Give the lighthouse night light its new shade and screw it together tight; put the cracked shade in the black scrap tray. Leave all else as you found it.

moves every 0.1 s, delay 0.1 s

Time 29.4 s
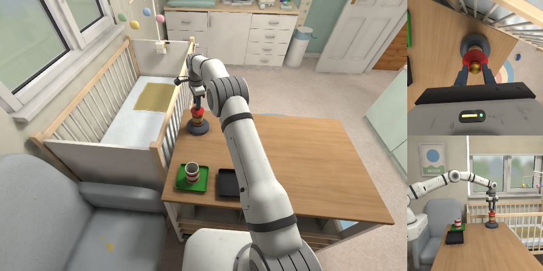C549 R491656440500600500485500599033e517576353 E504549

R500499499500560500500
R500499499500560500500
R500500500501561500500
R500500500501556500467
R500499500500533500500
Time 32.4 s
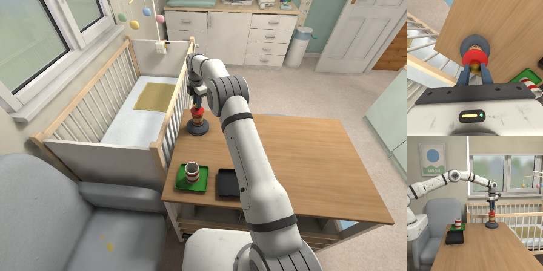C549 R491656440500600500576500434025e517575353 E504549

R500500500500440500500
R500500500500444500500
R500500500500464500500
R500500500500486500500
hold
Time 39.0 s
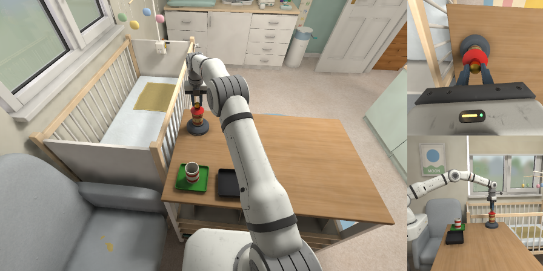C549 R491655439500600500600500505026e517575353 E504549

R500500500500500500500
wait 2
R500492499
R500485499
R500480499500501500500
R502480499500502500500
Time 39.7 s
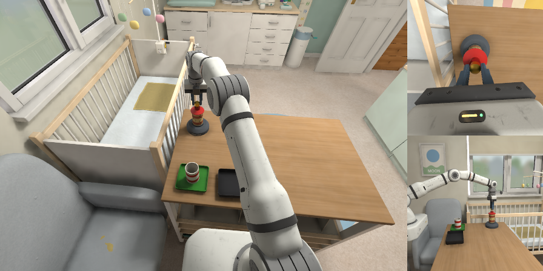C549 R491653439500600500600500505026e517574352 E504549

R509484497500503500500
R518490493500505500500
R531494488500507500500
R541498485500509500500
R547504483500511500500
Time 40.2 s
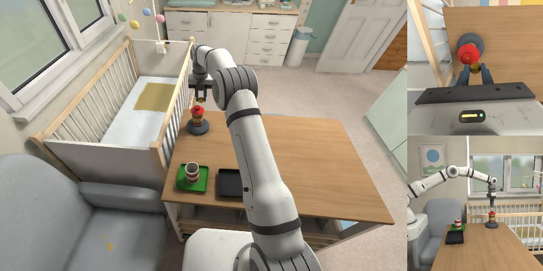C549 R501646436500600500600500495026e524562347 E504549

R546513483500513500500
R537527486500514500500
R528540489499514500500
R518549493499513500500
R512552496500512500500
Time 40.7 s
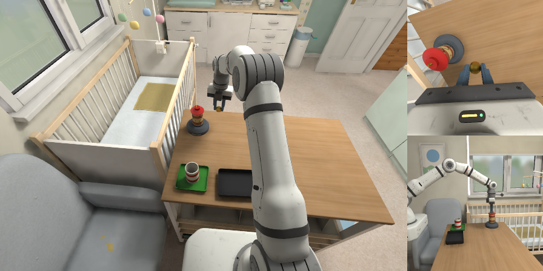C549 R520659429500600500596500471026e532560347 E504549

R507553497501512499500
R504552498501511499500
R501546499500508500500
R500538500500506500500
R500529500
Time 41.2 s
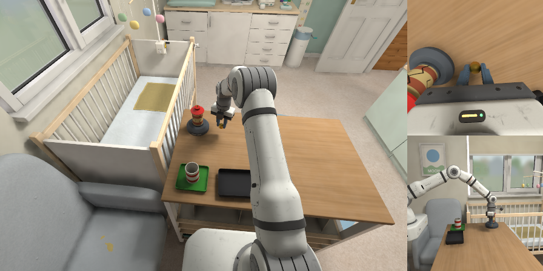C549 R523686428500600500589500454026e532573354 E504549

R500522500
R500515500
R500510500
hold
hold
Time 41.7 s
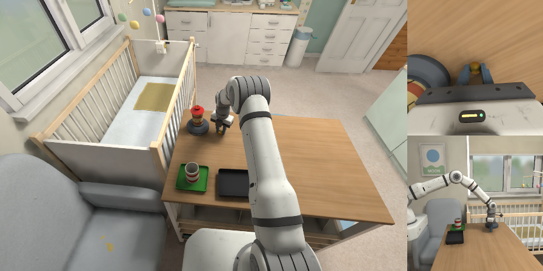C549 R523695428500600500588500453026e532578357 E504549

R500500500500501500510
R500499500500501500514
hold
hold
hold
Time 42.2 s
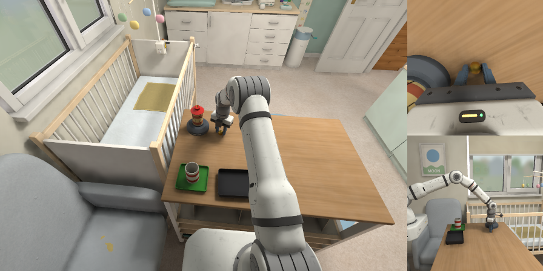C549 R523695428500600500588500452040e532578357 E504549

hold
hold
R500491499500500500506
R500481499
R500468500503499499500
R500457501506498497506
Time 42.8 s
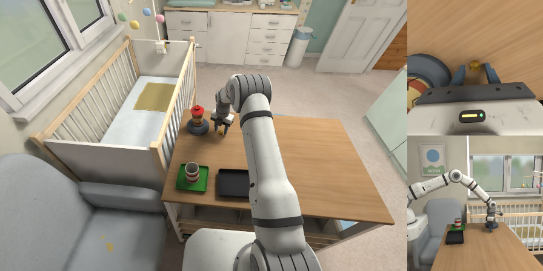C549 R523690428501600500588500452046e532572354 E504549

R499448503510497495500
R498444503513497493500
R493445504516496491500
R487448504517496491500
R478455504517496492500
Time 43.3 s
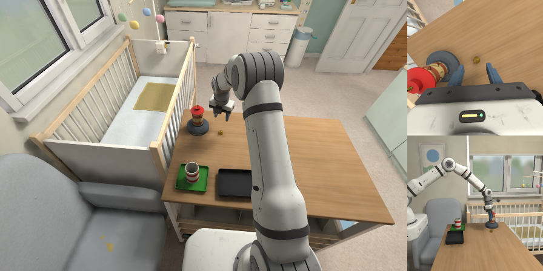C549 R522665430510597521590500457052e529554343 E504549

R471463505517496492500
R460476506517496492500
R451487506516496493500
R448497505516496494500
R453502505515496494500
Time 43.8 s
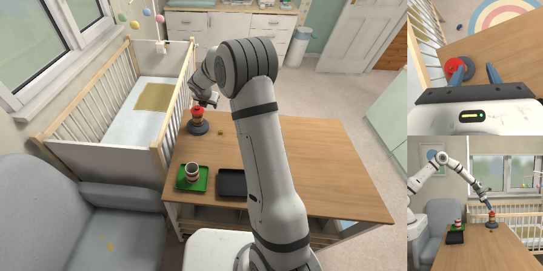C549 R504648432520584550593500464052e518544332 E504549

R467506503511497496500
R482507502508498497500
R493505501
R498502501502500500500
hold
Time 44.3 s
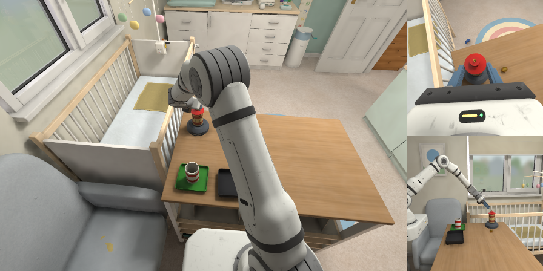C549 R488651433522572566595500468052e508548331 E504549

hold
hold
hold
R502503503
R504508508500500500489
R505513513
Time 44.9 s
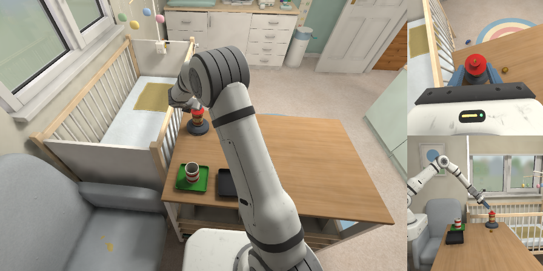C549 R489651434522572566595500468052e508549332 E504549

R506516516
R505514514
R504511510
R502506505
R500501501500500500500
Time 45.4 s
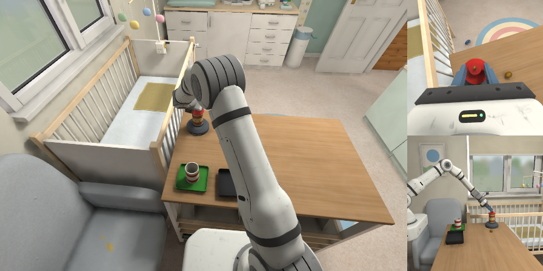C549 R491659441522572566595500468041e509556338 E504549

hold
R500499500500500500460
hold
hold
R500500499
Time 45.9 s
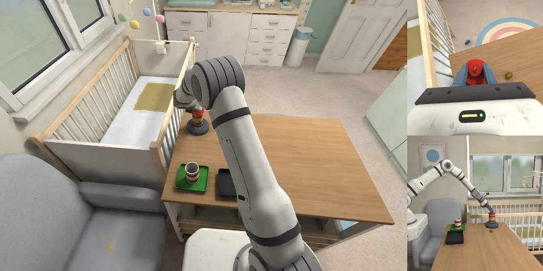C549 R491659441522572566595500468032e508556338 E504549

hold
hold
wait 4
R500492500
R500484500
R500477499
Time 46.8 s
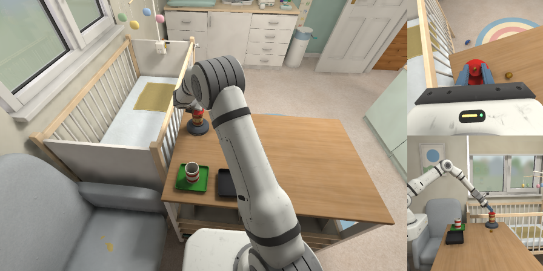C549 R491658441522572566595500468028e509556338 E504549

R500475499
R500474500
R500474500
R500478498
R501483493
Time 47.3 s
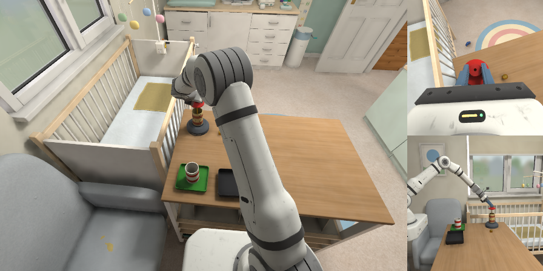C549 R491644441522572566595500468028e511548333 E504549

R503489481
R504493468
R506498456500499500500
R507505450
R507520454
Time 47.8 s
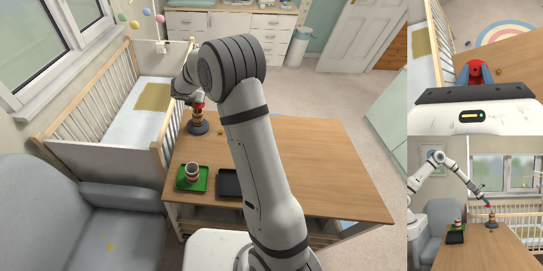C549 R494640426522572566595500469028e514537321 E504549

R505536463
R503549475
R502554484499499500500
R501556491
R501555495500499500500
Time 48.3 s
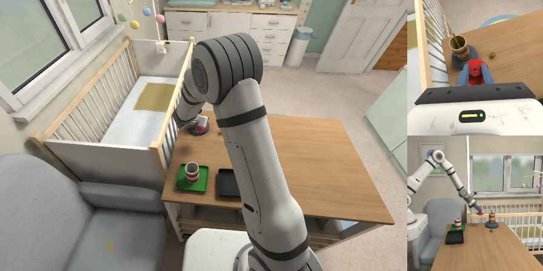C549 R496659411521572566595500469028e510541325 E504549

R500551498
R500544499
R500534499
R500525499
R500517500
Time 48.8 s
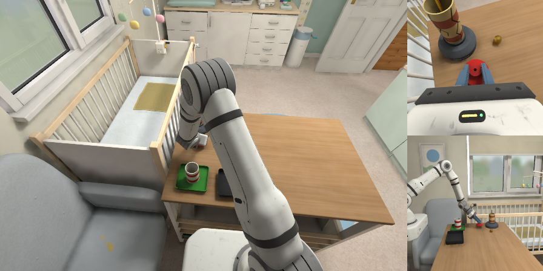C549 R496685410521572566595500470028e503558337 E504549

R500511500
hold
hold
hold
R500501500500500500510
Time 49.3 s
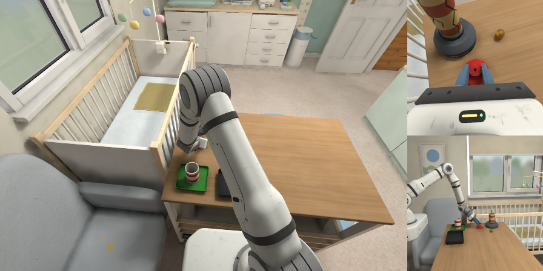C549 R496689410521572566595500470028e502562339 E504549

R500500500500500500514
hold
hold
hold
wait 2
R498493494500500500510
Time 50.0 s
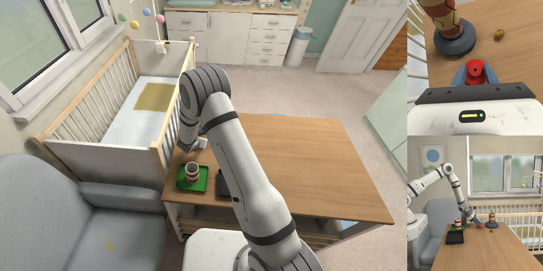C549 R496690410521572566595500470042e502562339 E504549

R496487489
R494480486
R494476490499500500537
R494474507
R494474525499501501500
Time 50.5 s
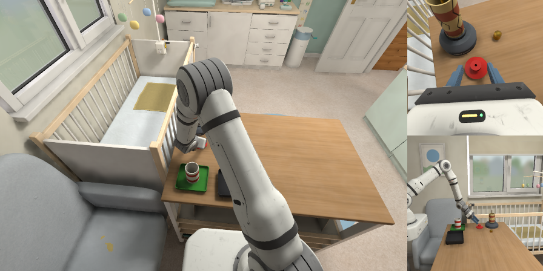C549 R494682405521572566595500470061e502555334 E504549

R494474539498501501500
R494471545498501500500
R494471544498501500500
R494474540499501501500
R496480531499501501500
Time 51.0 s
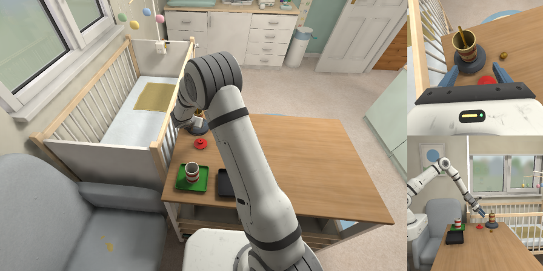C549 R490667424521574563595500468081e506552334 E504549

R498487520
R498493509
R499498503
hold
hold
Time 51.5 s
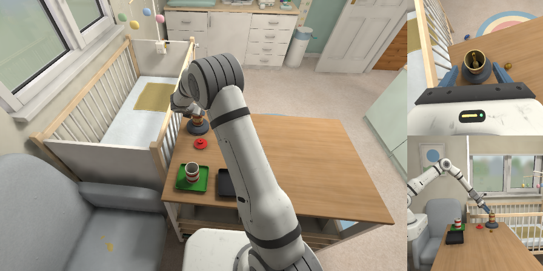C549 R489661434521575562595500468081e507554336 E504549

hold
R501503502
R503507506500500500489
R504513510
R504517512
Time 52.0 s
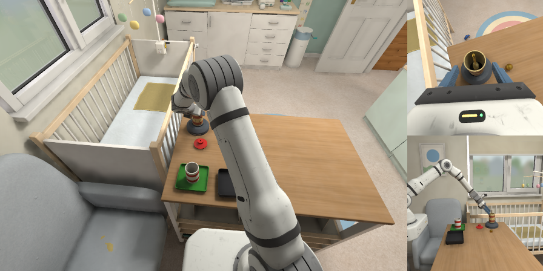C549 R489663436521575563595500468074e507555337 E504549

R504518513
R505517512
R504514510
R503510507
R501505504
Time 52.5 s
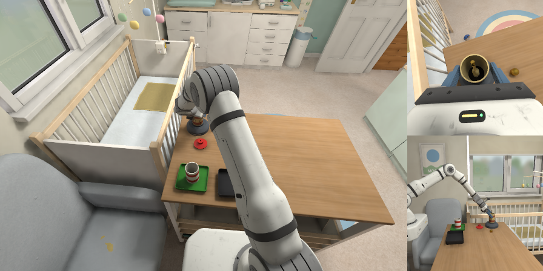C549 R492673442521575562595500468070e507564343 E504549

hold
hold
R500499499500500500483
hold
R500500500
hold
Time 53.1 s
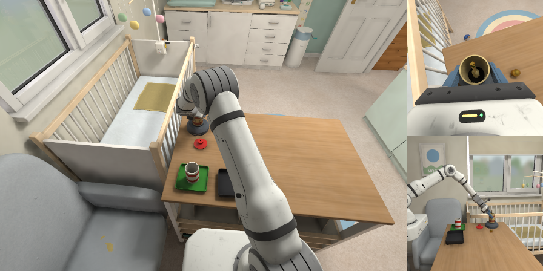C549 R492673442521575562595500468062e507565344 E504549

hold
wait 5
R500492500
R500483500
R500470500
R500459499
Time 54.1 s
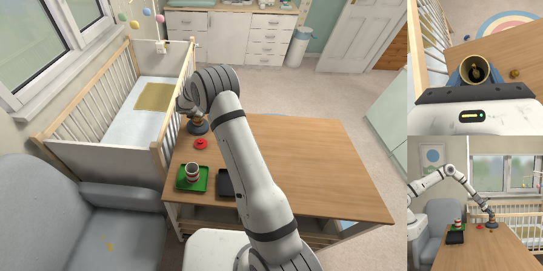C549 R492670442521575562595500468057e508563343 E504549

R500453499
R500451499
R500451500
R501453500
R501462500
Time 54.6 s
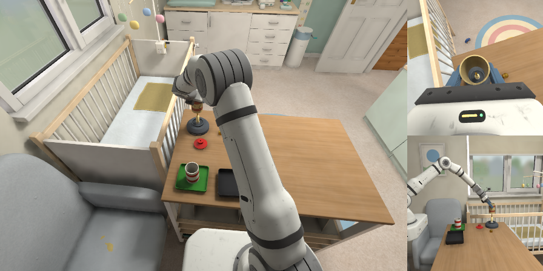C549 R491643442521575562595500468057e512548333 E504549

R501472499500501500500
R504484492500503500500
R509491482500505500500
R516495469500507500500
R521497459500509500500
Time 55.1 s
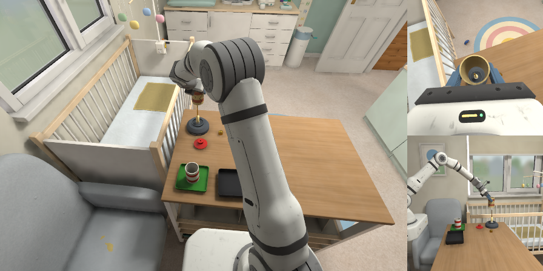C549 R494633438524575562593500464057e514543328 E504549

R524498453500510500500
R526498450500510499500
R526499449499510499500
R526500449499510500500
R526500450500510500500
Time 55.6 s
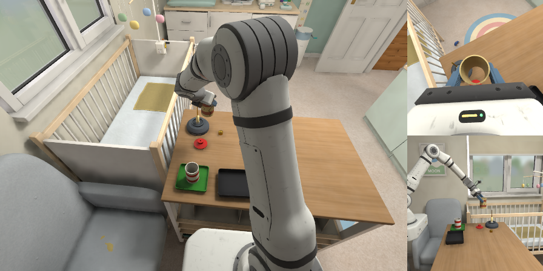C549 R507632415534575557586500449057e519531314 E504549

R526500450500510500500
R526501449499511500500
R525503449499511500500
R525506450499511500500
R525510450500511500500
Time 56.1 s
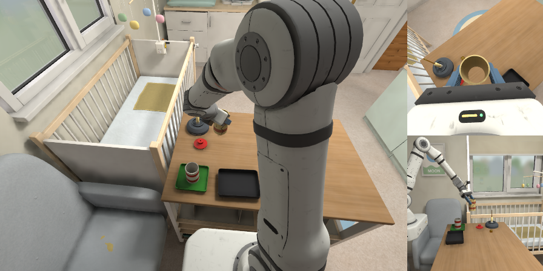C549 R522632385544575549574501432057e526521297 E504549

R525515451500512499500
R524520453499513499500
R522526456499514500500
R520533460499514500500
R517540466500514500500
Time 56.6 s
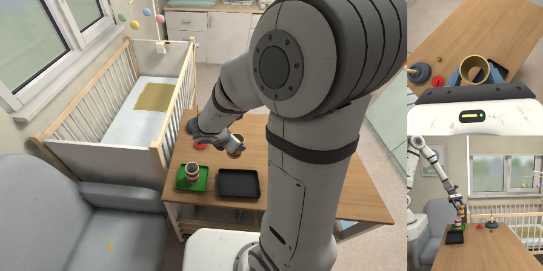C549 R534641363554575539558500419057e527520294 E504549

R513545473500513500500
R509547482499512500500
R506545488499510500500
R503534494500507501500
R501522497500505501500
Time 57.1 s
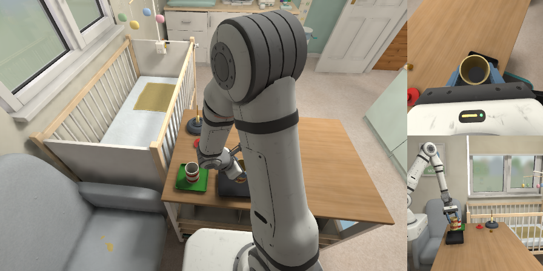C549 R541664350561575525539500408057e517531313 E504549

R500510499
hold
hold
hold
R500500500
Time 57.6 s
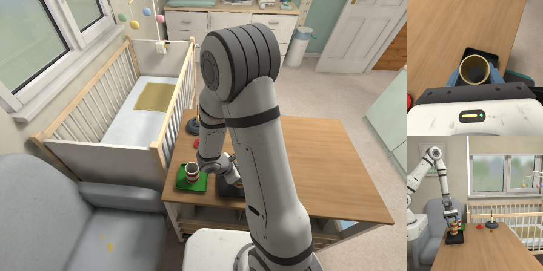C549 R541670350562575523535500406057e514535319 E504549

hold
hold
hold
R501504502
R502510504
R502517504
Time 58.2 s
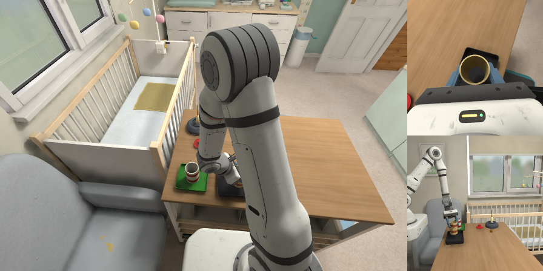C549 R541671350562575523535500406057e514536320 E504549

R501521503
R500519501
R500514500
R500510500
R500507500
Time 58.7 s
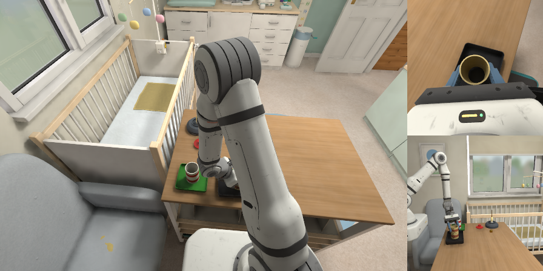C549 R542680351562575523535500406057e511543328 E504549

R500504500
R500503499500500500500
hold
hold
R500501499500500500510
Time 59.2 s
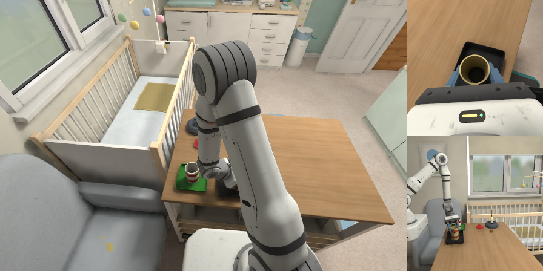C549 R541682352562575523535500406057e510545329 E504549

R500500499500500500514
hold
hold
hold
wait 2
R496493499500500500511
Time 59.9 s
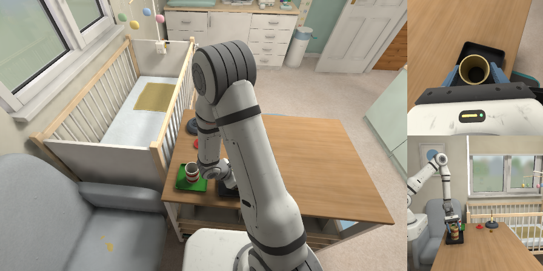C549 R542682351562575523535500406071e510545329 E504549

R491485497
R484475494
R481469493500498500500
R484469495500495500500
R488473498500491500500
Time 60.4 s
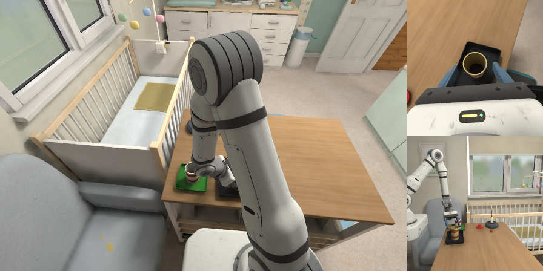C549 R535670349561575525537500407082e510534315 E504549

R483481502499487500500
R475488503499484500500
R466493504500482500500
R462496503500481500500
R459498503500481500500
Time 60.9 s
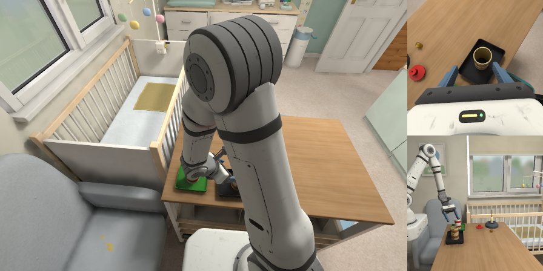C549 R522663350553575540561500420082e508529304 E504549

R458500503500481500500
R458501504500481501500
R459502504500481501500
R461504503500481500500
R463507502500481500500
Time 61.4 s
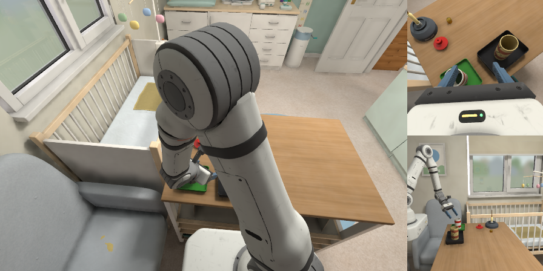C549 R502663351537575554582500443082e502530300 E504549

R468510502500482500500
R475512502500483501500
R484513501500487501500
R493511500500492500500
R498506500500496500500
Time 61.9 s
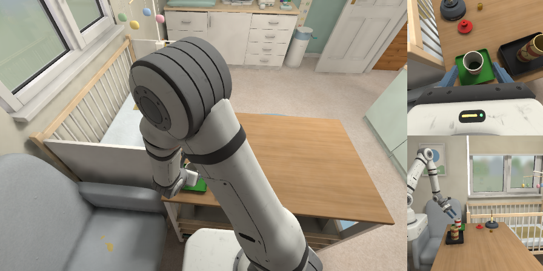C549 R487668351519575563596500471082e495534300 E504549

R500502500
hold
hold
hold
R501503503
R502507507500500500488
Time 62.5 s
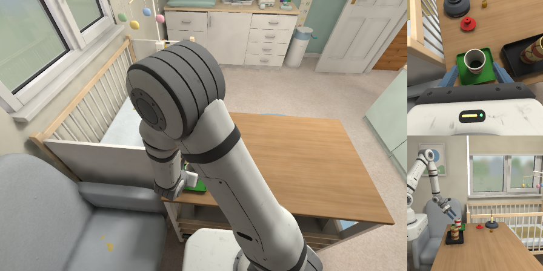C549 R486670352517575564597500474082e493535302 E504549

R503512511
R504515513
R504517514
R504518513
R503515511
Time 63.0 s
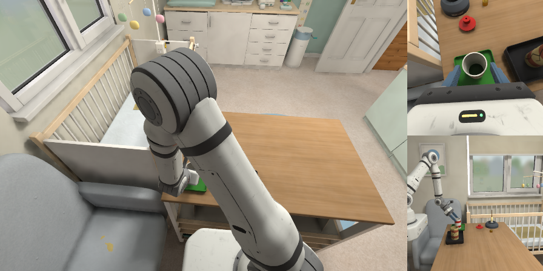C549 R488677358517575564597500474070e490542311 E504549

R502510507
R501505503
hold
hold
R500500500500500500483
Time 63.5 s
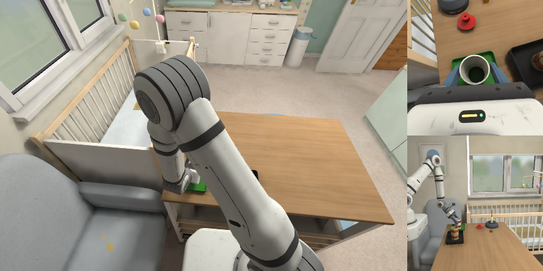C549 R488681360517575564597500474070e489545314 E504549

hold
hold
hold
hold
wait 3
R500492500
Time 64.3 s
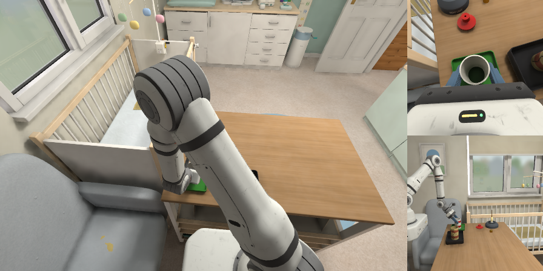C549 R488681360517575564597500474057e489545314 E504549

R500483500
R500472499
R501464500
R501456505500501500500
R501452513
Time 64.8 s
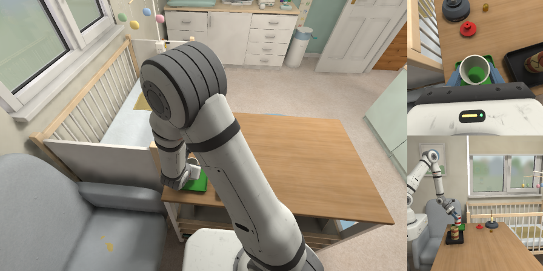C549 R488671360517575564597500475057e496536307 E504549

R501454524500501500500
R502460534500501500500
R502467543500501500500
R503473548500502500500
R503479551
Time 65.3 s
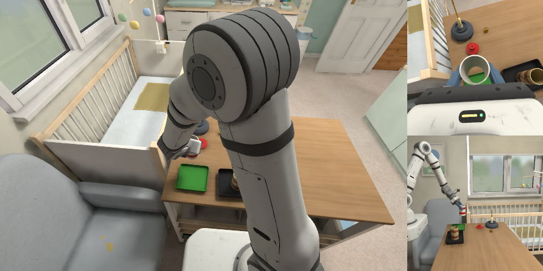C549 R489648375518575563596500472057e512526300 E504549

R503483552
R503486553501501499500
R503489553
R502492554501501500500
R503493554
